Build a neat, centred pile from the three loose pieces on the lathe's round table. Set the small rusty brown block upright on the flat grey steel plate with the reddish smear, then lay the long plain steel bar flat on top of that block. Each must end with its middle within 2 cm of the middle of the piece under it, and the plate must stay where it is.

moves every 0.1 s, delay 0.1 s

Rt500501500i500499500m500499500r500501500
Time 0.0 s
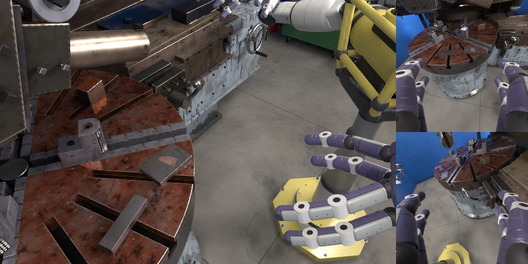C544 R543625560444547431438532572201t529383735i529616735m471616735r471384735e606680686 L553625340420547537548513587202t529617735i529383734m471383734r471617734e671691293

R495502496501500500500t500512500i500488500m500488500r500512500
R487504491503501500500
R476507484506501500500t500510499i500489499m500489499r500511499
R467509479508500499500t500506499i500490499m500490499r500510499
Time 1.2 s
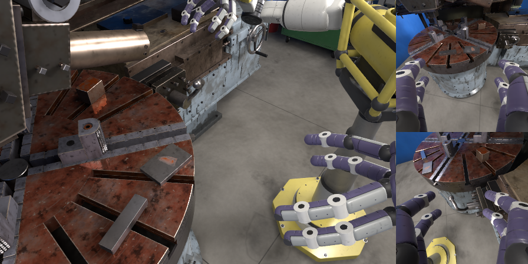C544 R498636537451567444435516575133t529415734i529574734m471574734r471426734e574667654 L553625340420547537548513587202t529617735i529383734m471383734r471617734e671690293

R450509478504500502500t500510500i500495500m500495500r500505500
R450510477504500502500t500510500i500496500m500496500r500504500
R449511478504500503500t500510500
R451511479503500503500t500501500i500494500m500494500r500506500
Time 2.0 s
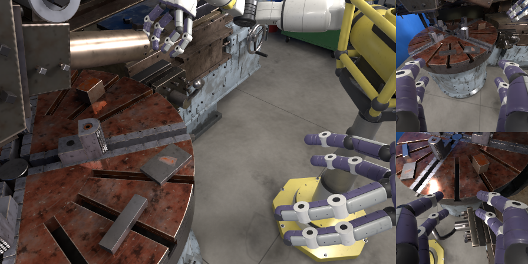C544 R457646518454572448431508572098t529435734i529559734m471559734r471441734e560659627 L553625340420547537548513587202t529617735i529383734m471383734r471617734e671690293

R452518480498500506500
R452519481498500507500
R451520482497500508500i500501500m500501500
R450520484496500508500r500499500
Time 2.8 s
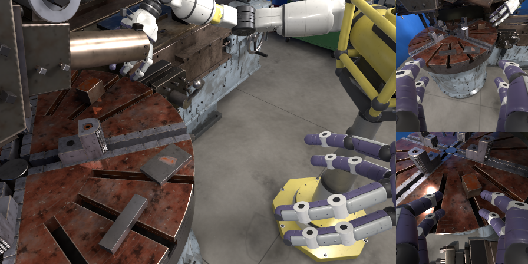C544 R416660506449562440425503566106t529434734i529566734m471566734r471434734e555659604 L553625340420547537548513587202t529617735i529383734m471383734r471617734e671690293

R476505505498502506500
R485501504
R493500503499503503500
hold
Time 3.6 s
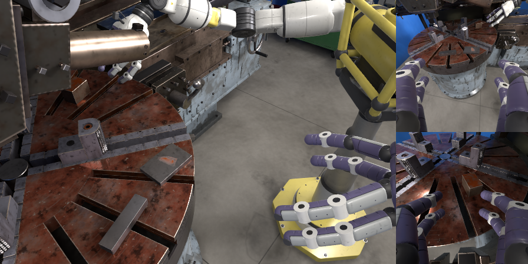C544 R409661507444557440427500568106t529434734i529566734m471566734r471434734e555659602 L553625340420547537548513587202t529617735i529383734m471383734r471617734e671691293

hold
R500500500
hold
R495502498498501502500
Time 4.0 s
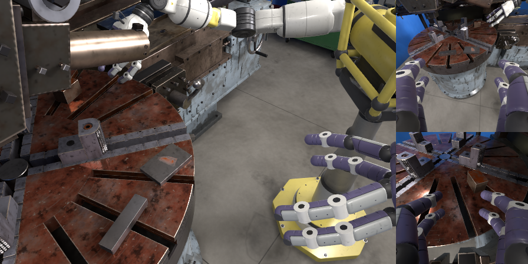C544 R409661507444557440427500568106t529434734i529566734m471566734r471434734e555659603 L553625340420547537548513587202t529617735i529383734m471383734r471617734e671691293

R488505496496502504500
R481509494494503506500
R475510492492505508500
R470512490491506510500
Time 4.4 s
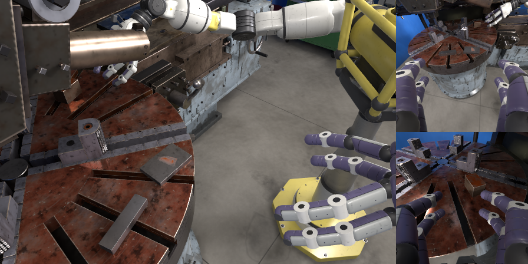C544 R401664505438549438429500571106t529434734i529566734m471566734r471434734e555664600 L553625340420547537548513587202t529617735i529383734m471383734r471617734e671691293

R466512487490507511500
R467512485491506510500
R468511482493505508500
R473509483497504505500
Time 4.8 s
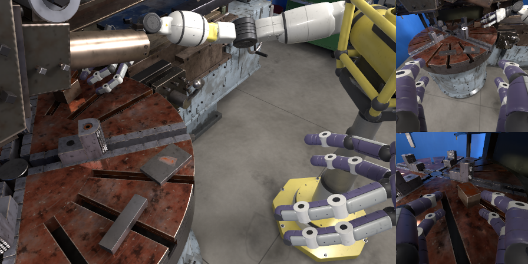C544 R387668498430533437433501574106t529434734i529566734m471566734r471434734e555667589 L553625340420547537548513587202t529617735i529383734m471383734r471617734e671690293

R479506485
R487503490500503501500
R492502495
R495503498
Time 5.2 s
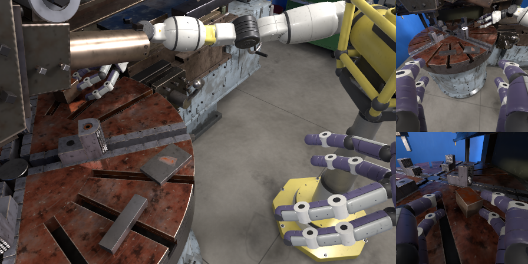C544 R381669494428531438435501576106t529434734i529566734m471566734r471434734e554659577 L553625340420547537548513587202t529617735i529383734m471383734r471617734e671690293

hold
hold
R500499500
hold
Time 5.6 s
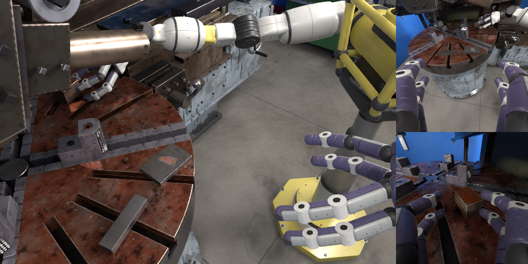C544 R381670494427531439435500576106t529434734i529566734m471566734r471434734e554659577 L553625340420547537548513587202t529617735i529383734m471383734r471617734e671691293

R498500501499502501500
R496499501499503502500
R494500503499505502500
R492499503498506503500
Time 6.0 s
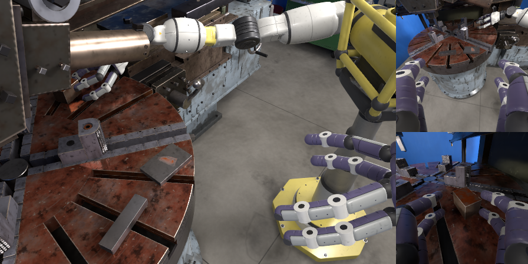C544 R379669495424529441439500579106t529434734i529566734m471566734r471434734e554661577 L553625340420547537548513587202t529617735i529383734m471383734r471617734e671691293

R491500502497506503500
R490500500497506504500
R489499498497507505500
R490499495497506505500
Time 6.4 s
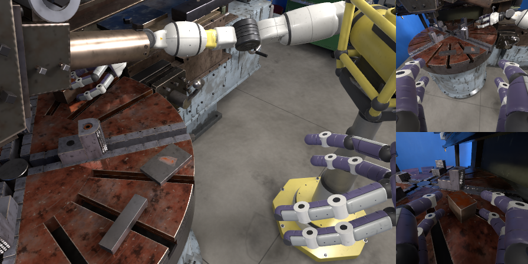C544 R375669495418523447446500584106t529434734i529566734m471566734r471434734e555663575 L553625340420547537548513587202t529617735i529383734m471383734r471617734e671691293

R491499490498505505500
R493499487498505504500
R495499487498504503500
R495500491499503502500
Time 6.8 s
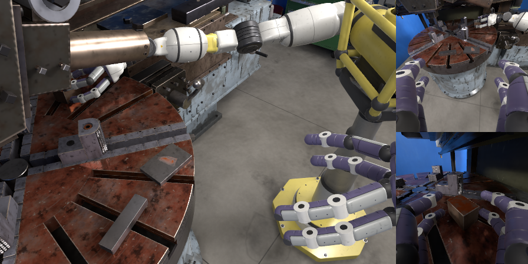C544 R372668491414517451451500587106t529434734i529566734m471566734r471434734e556661568 L553625340420547537548513587202t529617735i529383734m471383734r471617734e671690293

hold
R499501498
hold
hold
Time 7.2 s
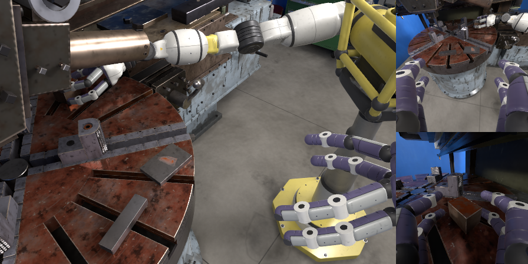C544 R371668490414516452452500588106t529434734i529566734m471566734r471434734e556660565 L553625340420547537548513587202t529617735i529383734m471383734r471617734e671691293

R503498499
R508499497501500499500
R512501497501500498500
R515501497501499497500
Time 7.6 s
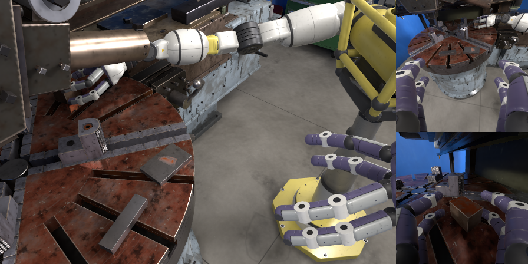C544 R373668489413518453452500588106t529434734i529566734m471569735r471434734e556664570 L553625340420546537548513587202t529617735i529383734m471383734r471617734e671691293

R515501496501499497500
R515501495502499497500m500496500
R513501495501500497500m500494500
R511501495501500497500
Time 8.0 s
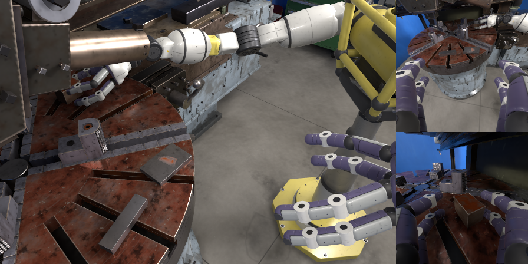C544 R379668488414522454452499588106t529434734i529566734m471572735r471434734e556670577 L553625340420546537548513587202t529617735i529383734m471383734r471617734e671691293

R508501495500499497500m500491499
R506501495500499498500m500490499
Rm500489499
Rm500487499
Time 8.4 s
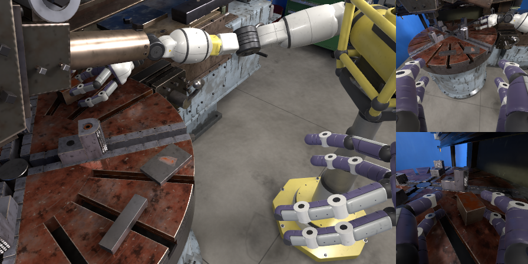C544 R381669486415524454452499588106t529434734i529566734m471571734r471434734e556671578 L553625340420547537548513587202t529617735i529383734m471383734r471617734e671691293

hold
Rm500487500
Rt500506500i500494500m500495500r500506500
R499501501500498499500t500512500i500488500m500499500r500512500
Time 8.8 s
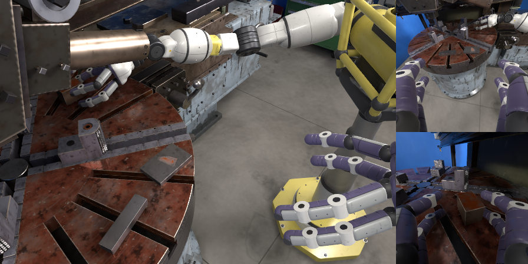C544 R381669487415525454452499588104t529435734i529565734m471570734r471435734e556671578 L553625340420547537548513587202t529617735i529383734m471383734r471617734e671691293

R496501506500496499500t500512500i500488500r500512500
R494501511500494499500t500512500i500488500m500499500r500512500
R493501513499493499500t500511500i500488500r500512500
R493500513499493499500t500511500i500488500r500512500
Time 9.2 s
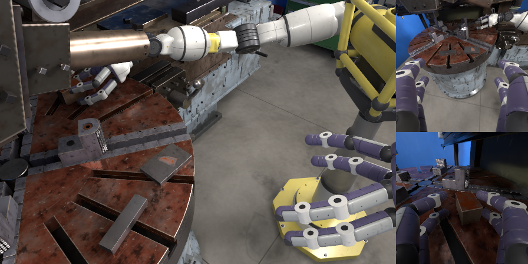C544 R380670489419526448446499584072t529451734i529549735m471570734r471450735e555667578 L553625340420547537548513587202t529617735i529383734m471383734r471617734e671691293

R494500511499494499500t500512500i500488500r500512500 L500500500
R496500508500496499500t500511500i500488500r500512500 L501500499
R497501506500497500500t500511500i500488500r500512500
Rt500511500i500488500r500501500
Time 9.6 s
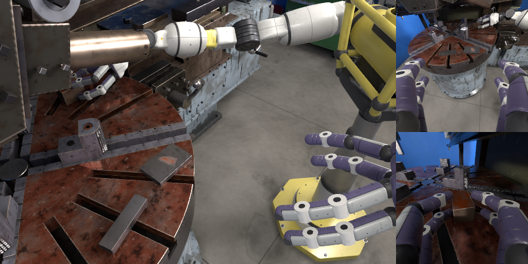C544 R378670492423525441439500579042t529466734i529534735m471570734r471461735e555662577 L553625340420547537548513587202t529617735i529383734m471383734r471617734e671691293

R498500502t500511500i500488500r500500499
Rt500501499i500497498m500494500r500508497
Rt500506496i500488494m500479498r500523493
Rt500515492i500475488m500464495r500539487
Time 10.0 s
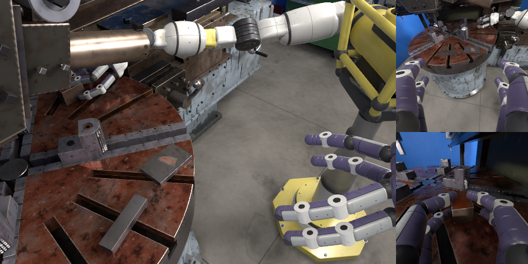C544 R378670492423525441439500579023t529474733i529524732m471562734r471462735e555662576 L553625340420547537548513587202t529617735i529383734m471383734r471617734e671691293

Rt500523489i500466484m500458491r500547481
Rt500517492i500476488m500471493r500539483
R498499503t500508497i500489495m500475495r500534486
Rt500501499i500497499m500483497r500526490
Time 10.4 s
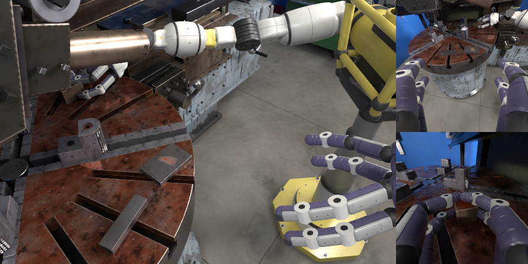C544 R378670492423525441439500579000t529486727i529506725m471550732r471471732e555661576 L553625340420547537548513587202t529617735i529383734m471383734r471617734e671691293

R499499503t500496501i500505502m500492499r500518494
Rt500490503i500513505m500500501r500510497
Rt500486505i500520507m500509502r500502500 L500500500
Rt500496502i500507503m500498500r500511497
